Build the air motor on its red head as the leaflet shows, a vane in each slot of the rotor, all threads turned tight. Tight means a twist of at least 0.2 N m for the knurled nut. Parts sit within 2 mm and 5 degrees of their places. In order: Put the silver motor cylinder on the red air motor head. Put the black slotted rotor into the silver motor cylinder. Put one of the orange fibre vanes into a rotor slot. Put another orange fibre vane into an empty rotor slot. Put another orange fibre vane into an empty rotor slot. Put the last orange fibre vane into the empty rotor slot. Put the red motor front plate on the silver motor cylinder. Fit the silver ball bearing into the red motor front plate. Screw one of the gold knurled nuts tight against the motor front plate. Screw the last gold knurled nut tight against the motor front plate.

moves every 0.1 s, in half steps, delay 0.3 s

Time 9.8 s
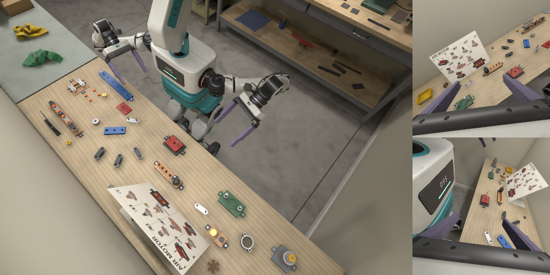C561 R414722460550566445436485424128e350734537 L521706372435564459461519590128e595712448

hold
B500500502
B500500507
B500500513
B500500520
B500500527
L502500500 B500500534
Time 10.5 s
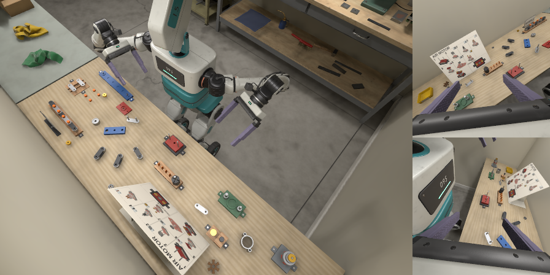C561 R415722460551566445437485424128e350734536 L523706373436564458459519590128e595712449

B500500540
B500500545
B500500550
B500500556
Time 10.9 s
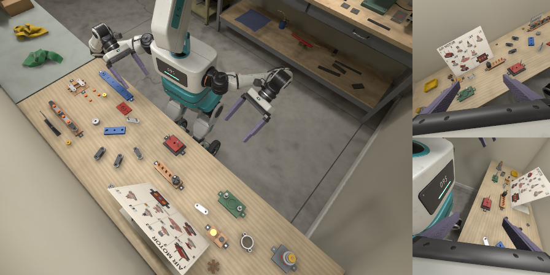C561 R419722454556566450445485418128e348734525 L535706377440564452451519585128e599712459

R502500498 B500500561
L502500502 B500500565
B500500569
B500500572
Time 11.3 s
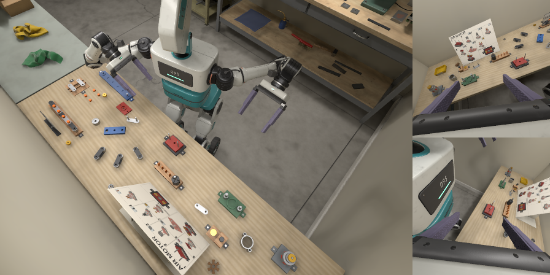C561 R427722444563566460459485410128e345734504 L554706388449564443438519576128e604712478

B500500575
B500500578
B500500580
B500500581
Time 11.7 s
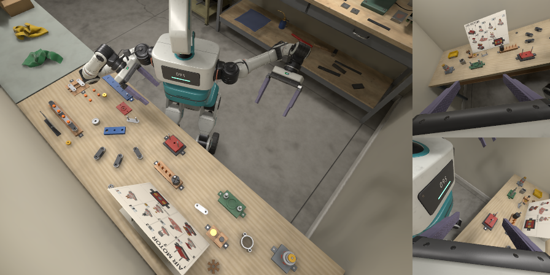C561 R441722434570566475479485403128e348734475 L577706407462564433423519561128e606712505

B500500582
B500500582
B500500581
B500500581
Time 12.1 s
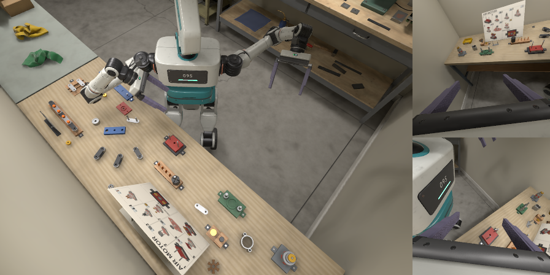C561 R459722426574566493504485401128e358734443 L598706434480564426410519540128e601712535

B500500580
B500500577
B500500574
B500500572
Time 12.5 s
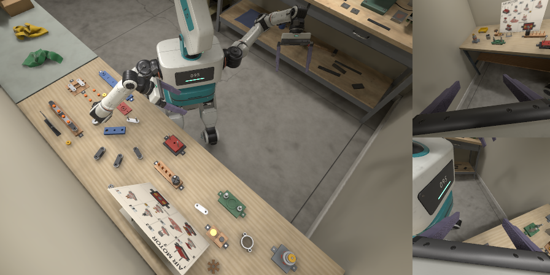C561 R478722423574566512529485405128e377734414 L611706465500564423403519516128e588712565

B500500569
B500500564
B500500559
L500500498 B500500555
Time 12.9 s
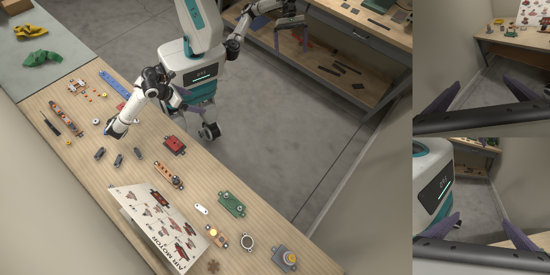C561 R496722424569566529550485415128e400734392 L615706496517564425402519493128e570712588

B500500550
B500500544
B500500538
R498500500 B500500532
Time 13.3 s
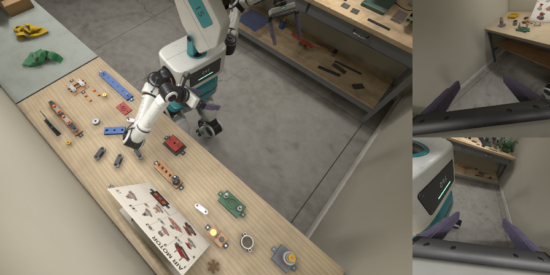C561 R510722428563566541564485425128e422734379 L614706520530564430405519476128e552712603

B500500526
L500500498 B500500520
B500500513
R500500498 L500500498 B500500506
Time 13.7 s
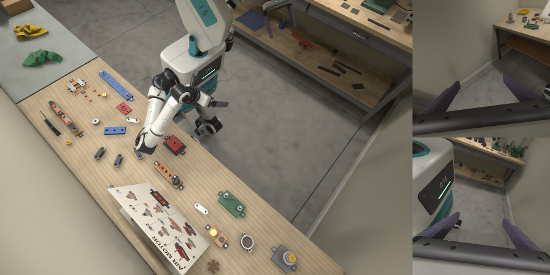C561 R517722432558566547572485433128e437734373 L611706535538564433408519465128e539712611

B505500501
B515500499
B528500500
B540500501
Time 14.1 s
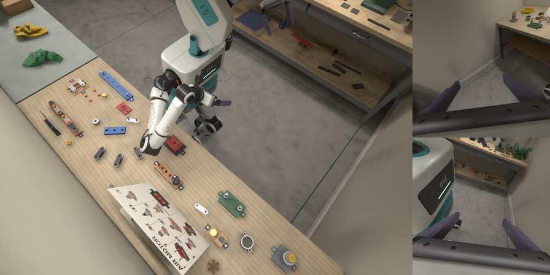C561 R520722433556566549575485435128e442734371 L609706539540564435409519462128e534712614

B550500501
B557500500
B561500500
B560500501
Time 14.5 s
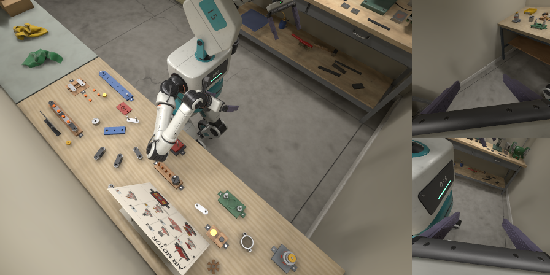C561 R530722424556566549574485435128e450734363 L620706530541564435409519462128e543712606

B557500501
B551500501
B542500501
B530500500
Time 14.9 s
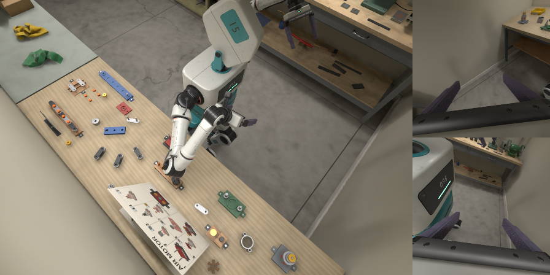C561 R550722406556566549575485435128e470734346 L640706512540564435409519462128e562712589

B518500500
B506500499
B500500496
B498500489
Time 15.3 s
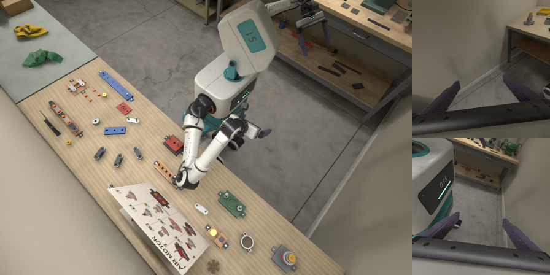C561 R563722394556566550575485435128e485734333 L653706501540564435409518462128e576712576

B499500482
B501500475
R498500500 L500500498 B501500469
B501500463
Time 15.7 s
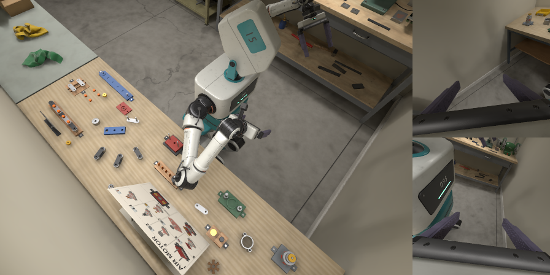C561 R562722394557566548573485434128e484734332 L654706498539564434409519464128e579712574

L500500498 B500500457
B500500452
B500500446
B500500441
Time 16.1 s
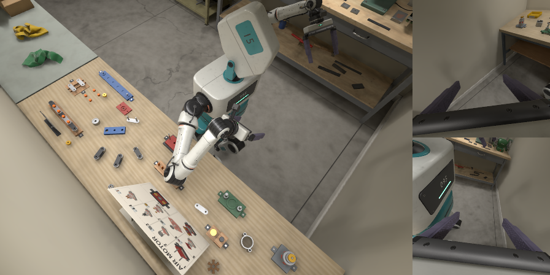C561 R554722390562566542566485426128e472734337 L657706484532564430405519473128e590712568

B500500437
B500500433
B500500429
B500500425
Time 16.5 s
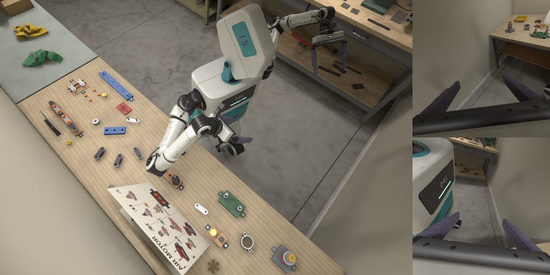C561 R542722386568566531552485416128e452734347 L659706460519564426402519490128e607712556

R498500500 L500500498 B500500423
B500500421
B500500420
B500500419
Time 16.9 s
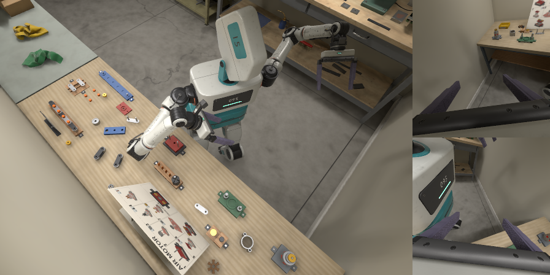C561 R524722384573566515532485406128e429734366 L655706430502564423403518513128e625712536

B500500418
B500500418
B500500419
B500500420
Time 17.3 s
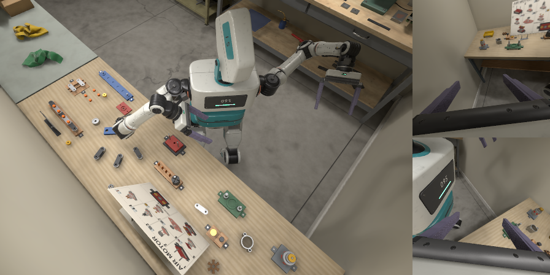C561 R505722386575566496508485401128e408734392 L643706398483564425409518537128e641711508

B500500422
B500500424
B500500427
B500500431
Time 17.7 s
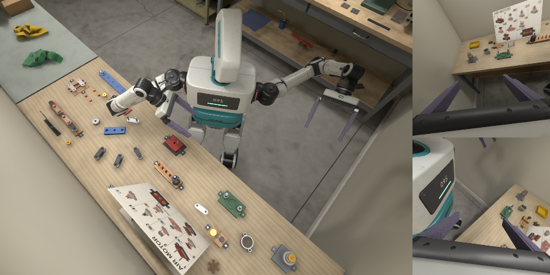C561 R486722394571566477483485403128e394734424 L624706370465564432421518558128e649711477

B500500435
B500500439
R500500498 B500500443
L502500502 B500500448
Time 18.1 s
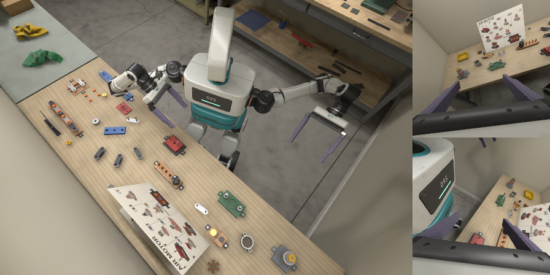C561 R472722404564566462462485409128e389734455 L601706351451564441436518574128e649711448

B500500454
B500500460
B500500466
B500500472
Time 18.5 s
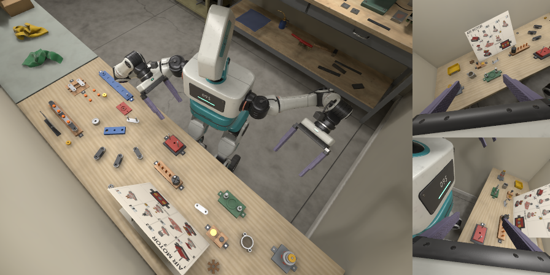C561 R463722413557566451446485417128e390734479 L581706339441564451449519584128e645711426

B500500479
R502500500 L502498500 B500500486
B500500492
L502500500
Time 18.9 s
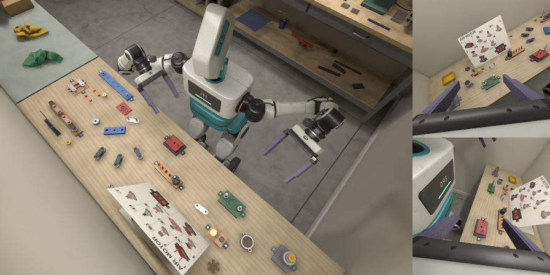C561 R459722420552566446438485423128e393734493 L568706334437564457458519589128e640712413

hold
hold
hold
L498520484502492500460
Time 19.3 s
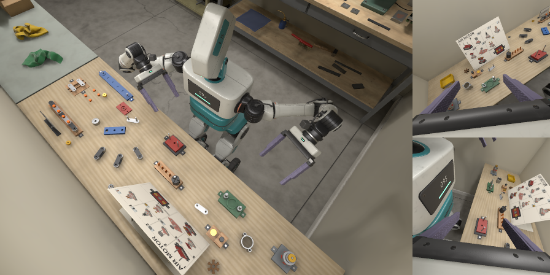C561 R458722421551566445437485424128e394734497 L566706333436564458460519590128e639712410

L499542468502484500460
L499564452504478498460
L499576442506474498500
L497582438506470498460
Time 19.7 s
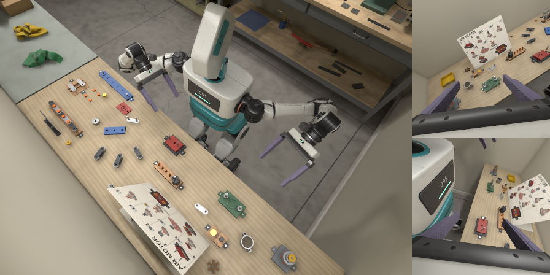C561 R458722421551566445437485424128e394734497 L566709331438565456456518588128e639712411

L497584436504468498478
L499584436504468498500
L499584436506468498500
L495584436506464500500e487460454
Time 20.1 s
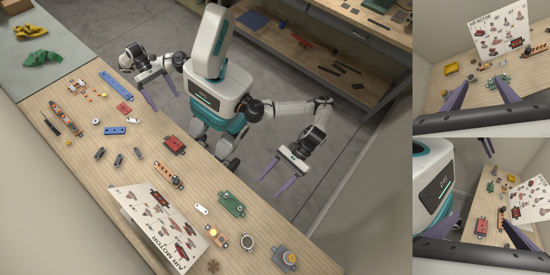C561 R458722421551566445437485424128e394734497 L565726318448567447439515578074e638710412

L493580434506460500500e481462436
L489572438506456500500e478470420
L485562442508452502500e474494401
L481548448508450504500
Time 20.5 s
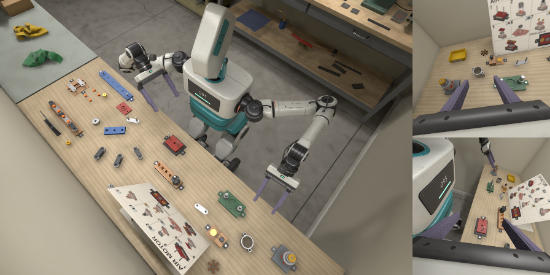C561 R458722421551566445437485424128e394734497 L565744304464570439421512560074e636702406

L481538452508450504500
L479524460506450504500
L477516466506450504500
L475510469506448506500
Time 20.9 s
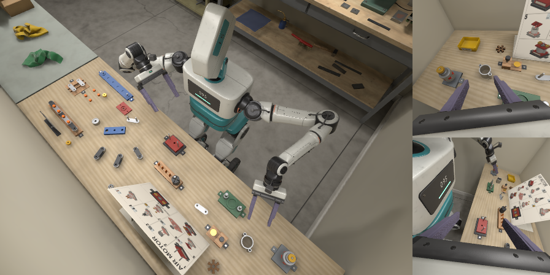C561 R458722421551566445437485424128e394734497 L561757292486574435405507529074e631700385

L477510472508448506500
L476510476508450506500
L474512477508450504500
L476522476506454504500e403554448
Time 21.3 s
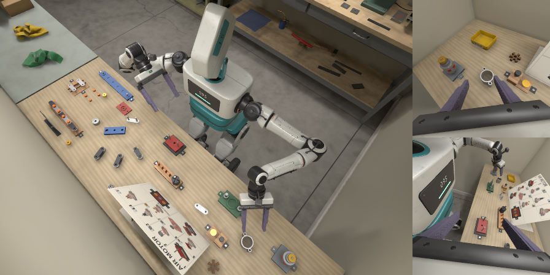C561 R458722421551566445437485424128e394734497 L556760284507578438400502491074e620718361

L481536474506462502500e431522467
L494542478502478500500e468504485
L502540484500492500500e498502500
L504526492
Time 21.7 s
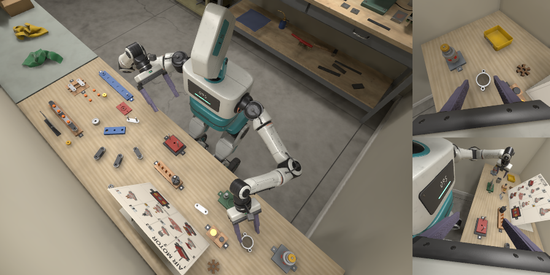C561 R458722421551566445437485424128e394734497 L551765278525582449410500456074e598737345

hold
L500500500
hold
L500502500
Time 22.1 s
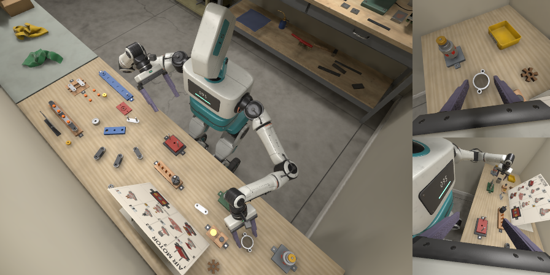C561 R458722421551566445437485424128e394734497 L551772275529583452414500450074e594738344

L504518496
L506536490
L508542488
L508538490
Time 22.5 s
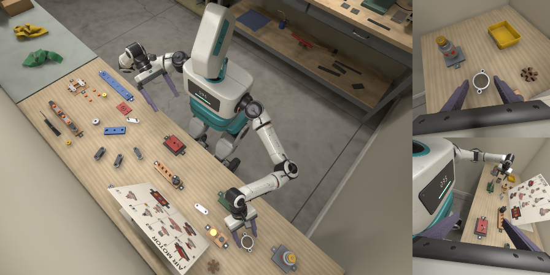C561 R458722421551566445437485424128e394734497 L551772275528583451413500450074e594738344

L506526494
L502512498
L500506500
hold
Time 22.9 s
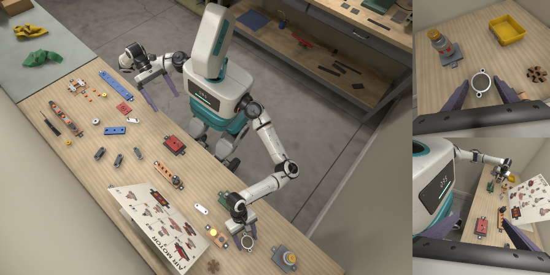C561 R458722421551566445437485424128e394734497 L553781273529583451413500450074e596740345

hold
L500498500500498500474
hold
hold
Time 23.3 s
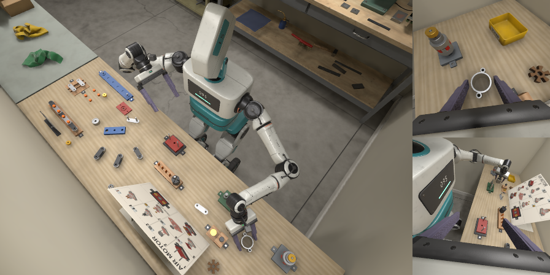C561 R458722421551566445437485424128e394734497 L553782273528583451413500450074e596740345

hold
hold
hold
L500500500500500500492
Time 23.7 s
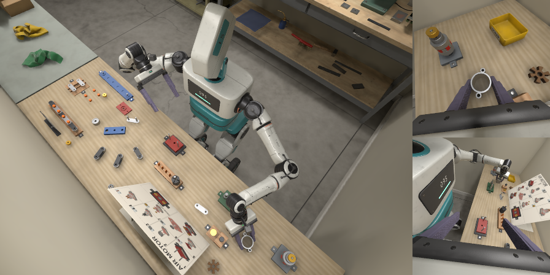C561 R458722421551566445437485424128e394734497 L553782273529583451414500449055e596740345

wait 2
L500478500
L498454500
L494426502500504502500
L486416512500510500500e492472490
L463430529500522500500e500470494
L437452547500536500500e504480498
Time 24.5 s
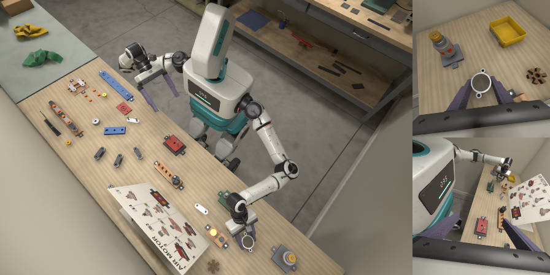C561 R458722421551566445437485424128e394734497 L553777272529583451414500449056e595739344

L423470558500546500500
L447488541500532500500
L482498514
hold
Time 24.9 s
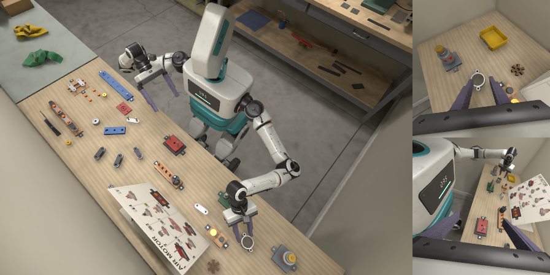C561 R458722421551566445437485424128e394734497 L542761280517582446405500469048e595733343

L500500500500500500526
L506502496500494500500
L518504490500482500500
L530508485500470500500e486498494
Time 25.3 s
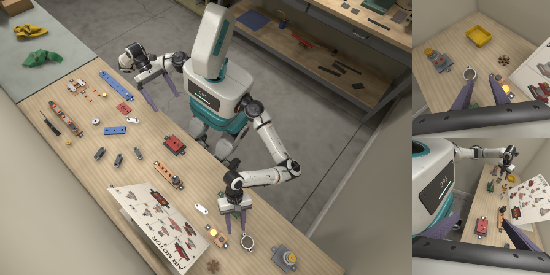C561 R458722421551566445437485424128e394734497 L537760284512582445402500478048e595733343

L538510479500460500500e486488492
L543520475500458500500e486486492
L543536473500464500500e492496496
L532544477500476500500e498504500
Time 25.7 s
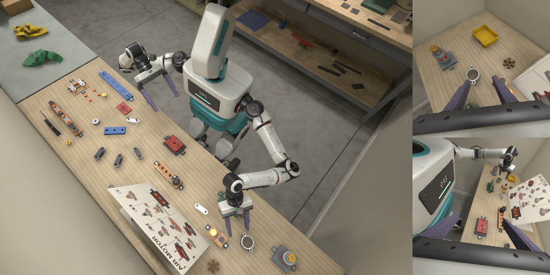C561 R458722421551566445437485424128e394734497 L541761282519582447406500466074e594734343

L518542482500488500500
L508530490500496500500
hold
L502502500
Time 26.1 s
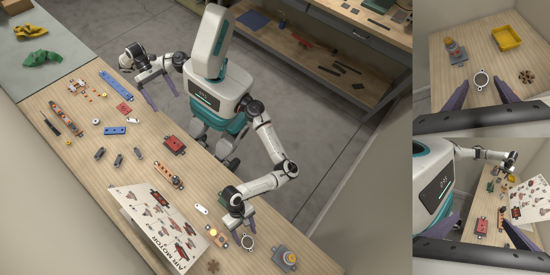C561 R458722421551566445437485424128e394734497 L550768277533583454418500442074e592732342

hold
hold
L502510498
L506528492
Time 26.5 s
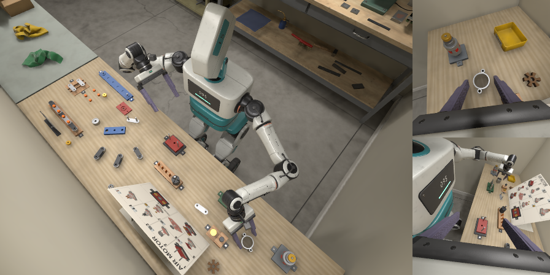C561 R458722421551566445437485424128e394734497 L551772275533583455419500441074e592733342

L508540488
L510542488
L508532492
L504516496
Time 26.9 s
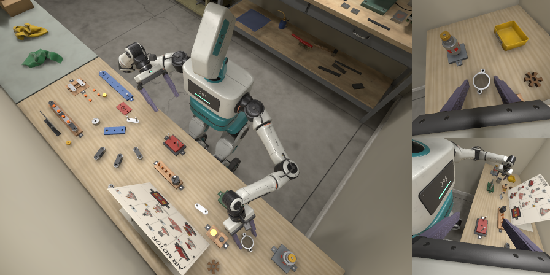C561 R458722421551566445437485424128e394734497 L552775275533583455419500441074e593734342

L500506498
hold
hold
L500500500500500500474
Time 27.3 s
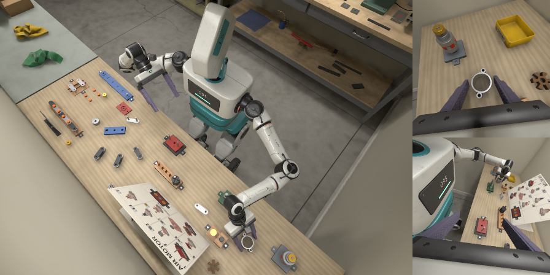C561 R458722421551566445437485424128e394734497 L553781273533583455419500441074e594736343

hold
hold
hold
hold
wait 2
